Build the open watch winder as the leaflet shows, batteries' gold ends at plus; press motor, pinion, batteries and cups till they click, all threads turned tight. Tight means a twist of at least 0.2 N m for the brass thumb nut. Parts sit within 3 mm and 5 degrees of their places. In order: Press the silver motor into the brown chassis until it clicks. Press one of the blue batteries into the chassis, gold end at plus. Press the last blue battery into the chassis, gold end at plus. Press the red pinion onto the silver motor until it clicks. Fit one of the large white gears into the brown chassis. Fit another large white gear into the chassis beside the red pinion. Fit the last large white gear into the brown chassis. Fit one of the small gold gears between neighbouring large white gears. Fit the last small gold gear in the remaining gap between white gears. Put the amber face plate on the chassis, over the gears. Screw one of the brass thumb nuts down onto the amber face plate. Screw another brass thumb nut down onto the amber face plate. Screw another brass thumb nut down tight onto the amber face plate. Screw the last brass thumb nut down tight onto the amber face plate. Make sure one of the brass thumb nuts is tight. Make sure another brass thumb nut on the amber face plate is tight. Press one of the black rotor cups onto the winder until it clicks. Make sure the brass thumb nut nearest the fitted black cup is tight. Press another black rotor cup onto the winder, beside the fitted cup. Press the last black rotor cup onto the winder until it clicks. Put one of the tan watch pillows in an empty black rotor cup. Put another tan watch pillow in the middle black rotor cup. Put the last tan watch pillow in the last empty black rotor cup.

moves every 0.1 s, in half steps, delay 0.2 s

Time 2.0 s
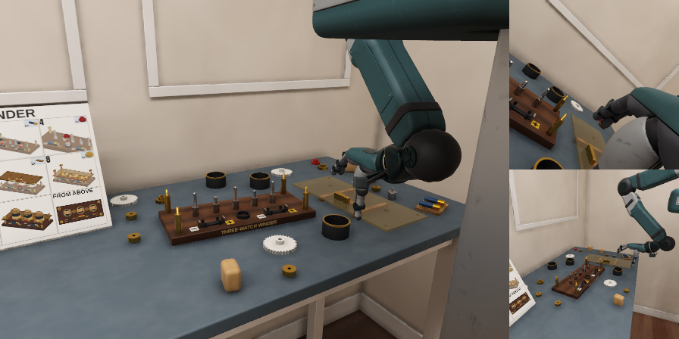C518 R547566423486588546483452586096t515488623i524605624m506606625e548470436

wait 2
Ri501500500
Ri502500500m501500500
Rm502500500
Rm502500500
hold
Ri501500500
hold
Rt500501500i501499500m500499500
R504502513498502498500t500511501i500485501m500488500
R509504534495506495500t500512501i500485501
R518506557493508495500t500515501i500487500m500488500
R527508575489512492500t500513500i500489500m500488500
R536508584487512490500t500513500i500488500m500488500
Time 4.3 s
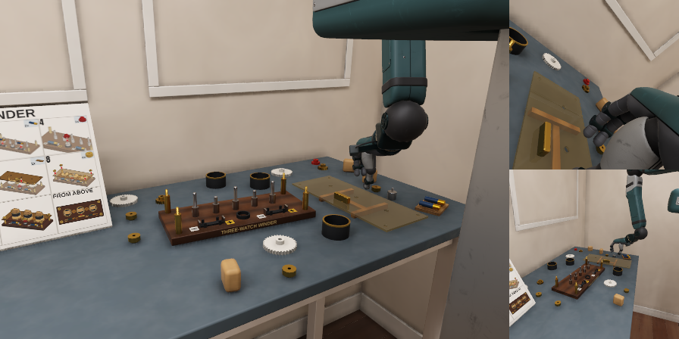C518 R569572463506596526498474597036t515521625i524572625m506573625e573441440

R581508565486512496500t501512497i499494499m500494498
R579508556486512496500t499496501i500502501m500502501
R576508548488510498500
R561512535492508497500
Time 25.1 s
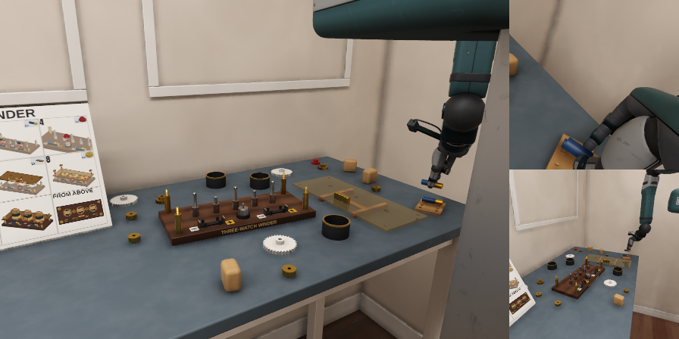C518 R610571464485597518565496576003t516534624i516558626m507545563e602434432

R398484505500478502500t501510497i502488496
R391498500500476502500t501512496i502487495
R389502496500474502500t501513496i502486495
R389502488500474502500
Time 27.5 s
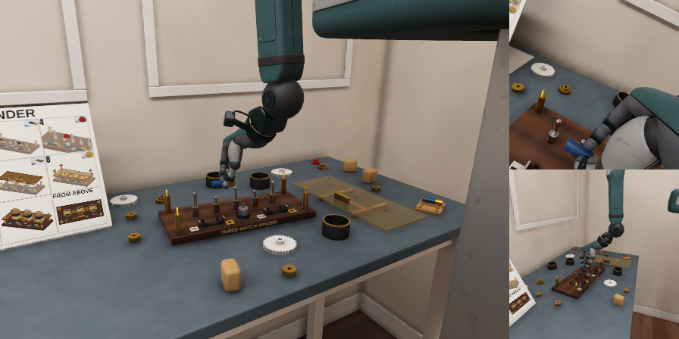C518 R480569437470595491462497593002t516534624i516557625m507545563e510433416

R491552495
R500530498
Rt500509497i502491497
Rt499505498i501494498
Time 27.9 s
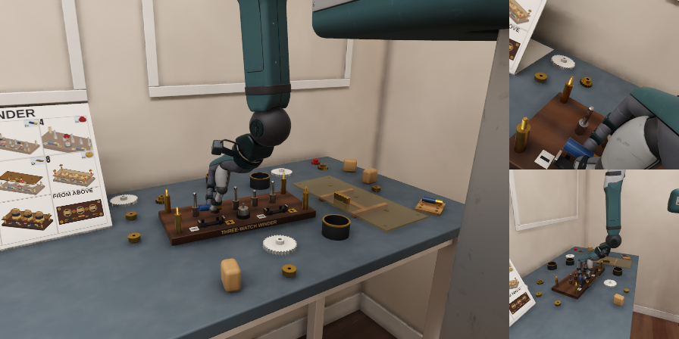C518 R477580434470595490460497592002t516534624i516557625m507545563e507444415

Rt499505499
Rm500500501
R500504502t501506499
R500508502
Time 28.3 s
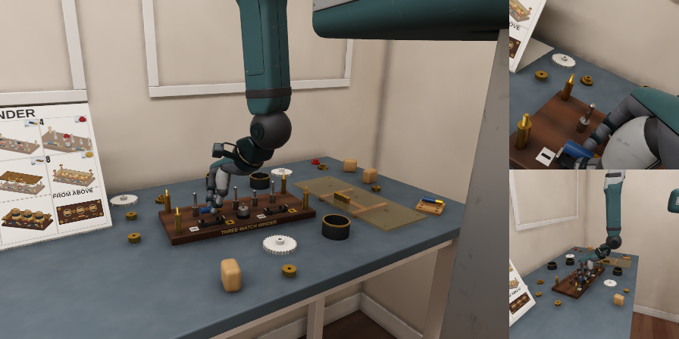C518 R477580434470595490460497592003t514533624i516557625m507545563e507444415

R502512502
R501510504
R500510502
R500510500
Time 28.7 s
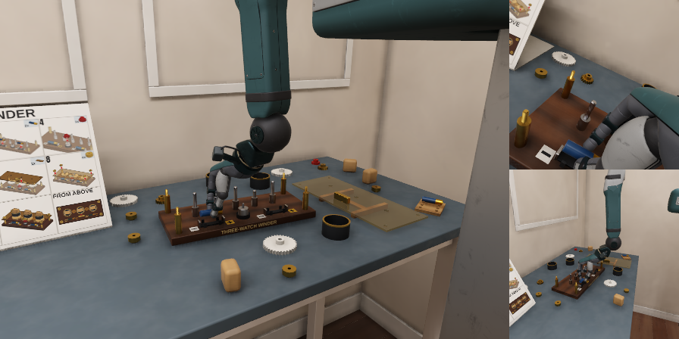C518 R477582435470595490460497592003t515533624i516557625m507545564e507446415

R500512500
R500512500
R500510500
R502510500
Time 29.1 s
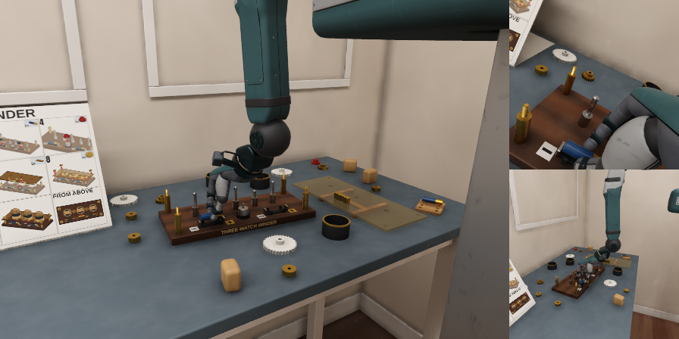C518 R477584435470595490460497592003t515533624i516557625m507545564e507448415

R502512500t502507498
R500500500t501510497i501492497
R500496500t501510497i501491497
Rm500500499
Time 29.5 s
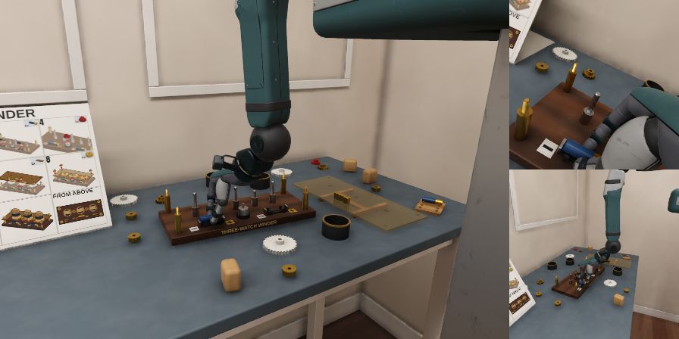C518 R477585435470595491460496592003t515533624i516557625m507545564e507449415

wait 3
Rt501509498i501492498
R502504500t502511497i502491497
R502510500i502490497
R500514500t502512496i502489496
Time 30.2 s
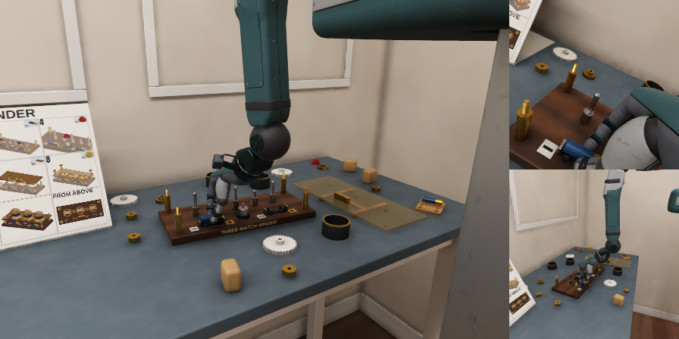C518 R477585435470595491460496592003t515533624i516557626m507545563e507449415

R500514500t502515495i502487495
R500514500t501517494i502484494
R500512502t501515495i502486495
R500512502t500509497i501489496
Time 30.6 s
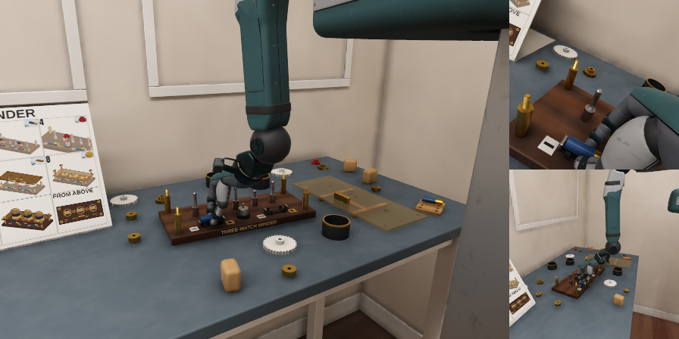C518 R477587435470595490460497592000t516535623i517555625m507545563e507451415

R500514502t500512497i502487495
Rt501514495i503484493
Rt501517494i503482492
Rt502519493i504480491
Rt501521492i504478490
R500514502t502524490i505475487
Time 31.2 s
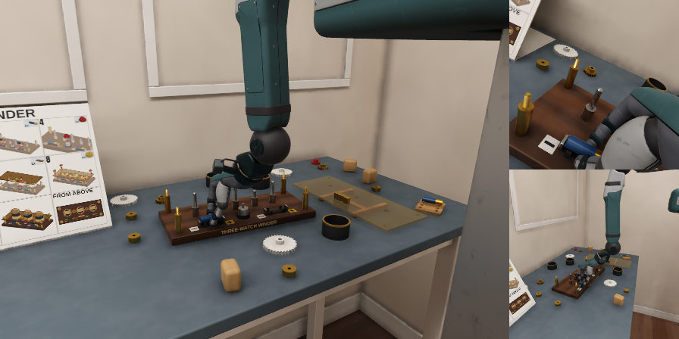C518 R477587435470595490460497592000t516536623i516555625m507545563e507451415

R500518502t504533483i508467479
R500522502t504534482i507465478
R500526502t504535482
Rt503530484
R500528500
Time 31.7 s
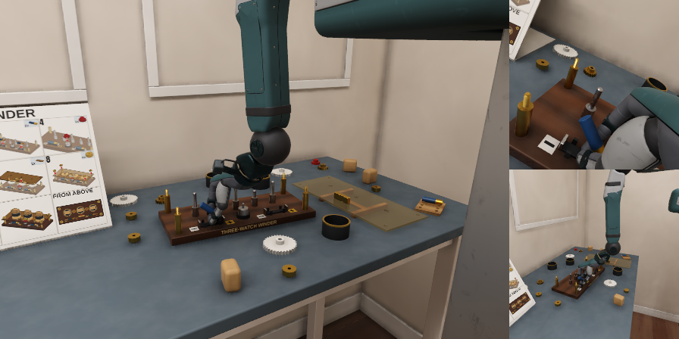C518 R477588435469595491460496592000t517540622i517551623m507545563e507452415

hold
hold
R500530500
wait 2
R500522500t502528486i506472482
R500516500t500514495i502486492m500499504
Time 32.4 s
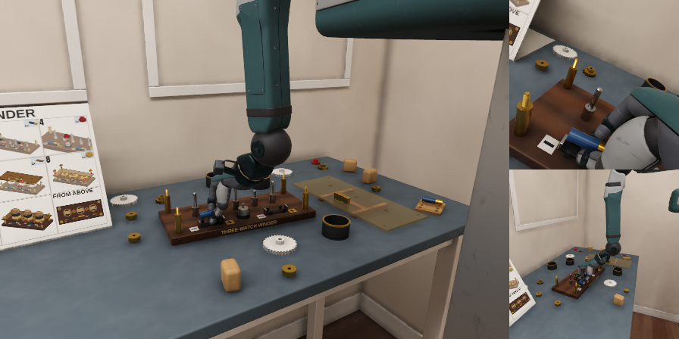C518 R477588435469595491460496592000t517540622i517551623m507545563e507452415

R500508500t498496501i499505500m500497506
R498502500t498488503i497514502m500499509
R498500500t497486503i492516502m500499507
Rt497485503i496511502m500501506
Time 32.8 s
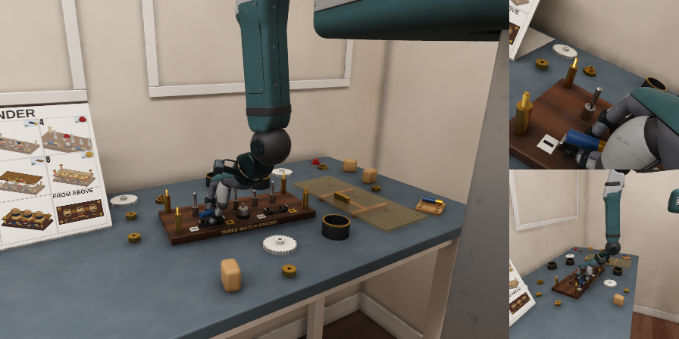C518 R477587435470595490460497592000t517539622i519555624m507543569e507451415

Rt498488502i499503501m500500502
Rt498489501m500501501
Ri500499500
Rt498492501
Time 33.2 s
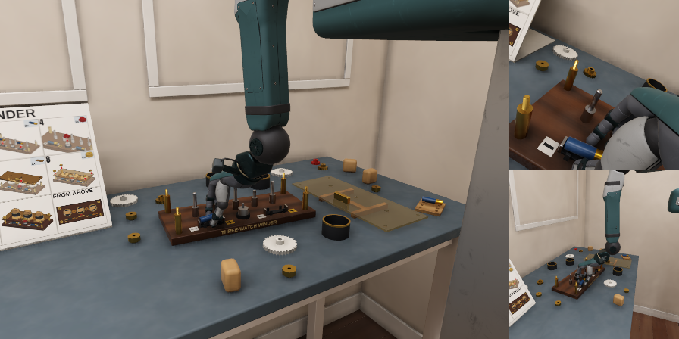C518 R476587435470595491460496592011t516529624i515566626m507543574e507451415

hold
hold
R502494498t498495501
R505484497
R503478496t499501500
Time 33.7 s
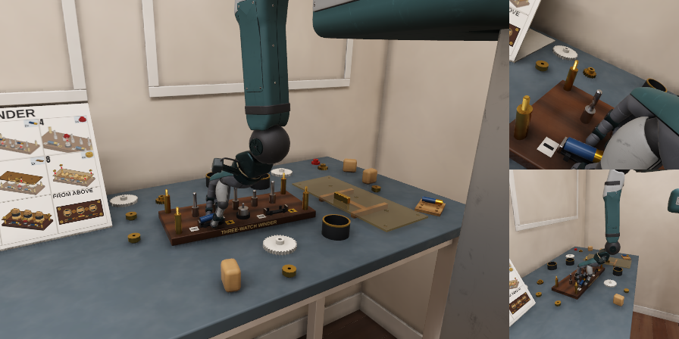C518 R477586435470595490460497592016t515523625i515565626m507544574e507450415

R503480494t501505500
R501488496t501506499
hold
R500500500
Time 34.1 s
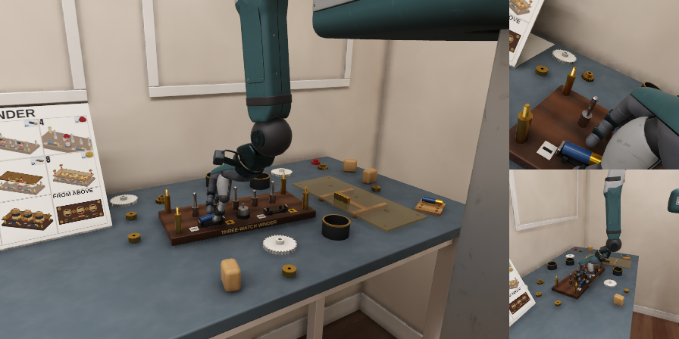C518 R477582434470595490460496592014t514526625i515565626m507544574e507446415

hold
Rt500504500i500493499
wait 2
Rt500504500i500496500
Rt500504500i500497500
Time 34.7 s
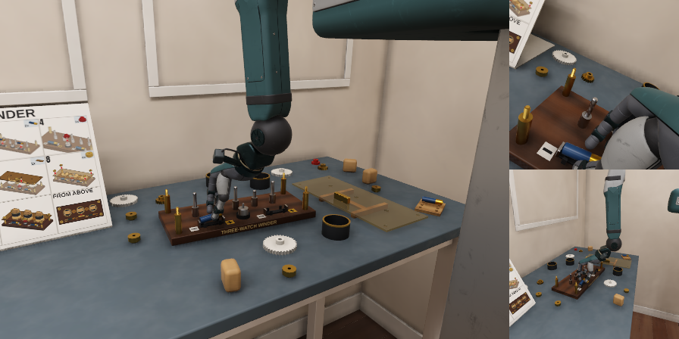C518 R477582434470595490460497592006t515531624i516559625m507544574e506446415

Rt500504500i500496500
Rt500504500i500501500
Rt500504500
Rt500504500
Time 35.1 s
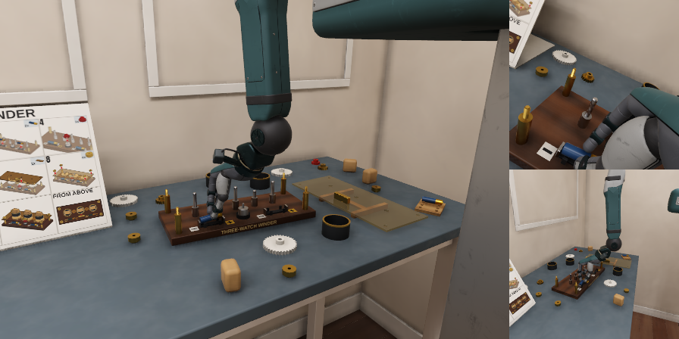C518 R477582434470595490460496592001t515535624i516557625m507544574e507446415

Rt500504500
Rt500504500
Rt500501500i500499500
Rt501506498i501494498m500500499
